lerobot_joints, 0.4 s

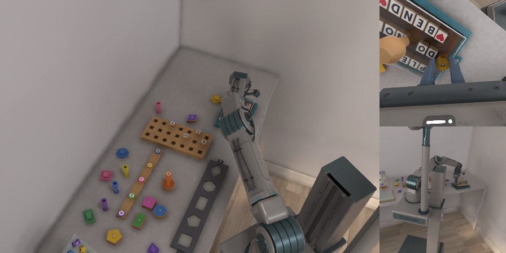R joints 100 74 -42 50 44 69 63, -244 -621 63, 0 1 -100, 30 96 1, 24. Torso joints 576. Base. Camera 612 301 1413, -37 -54 -75, -85 52 5
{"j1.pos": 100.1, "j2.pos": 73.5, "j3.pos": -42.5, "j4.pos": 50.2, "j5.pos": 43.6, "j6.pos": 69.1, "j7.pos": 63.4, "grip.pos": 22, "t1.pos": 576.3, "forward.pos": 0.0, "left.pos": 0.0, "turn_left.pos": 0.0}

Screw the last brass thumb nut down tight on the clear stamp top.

{"j1.pos": 99.0, "j2.pos": 74.1, "j3.pos": -45.1, "j4.pos": 50.8, "j5.pos": 46.4, "j6.pos": 69.2, "j7.pos": 83.7, "grip.pos": 0, "t1.pos": 576.2, "forward.pos": 0.0, "left.pos": 0.0, "turn_left.pos": 0.0}
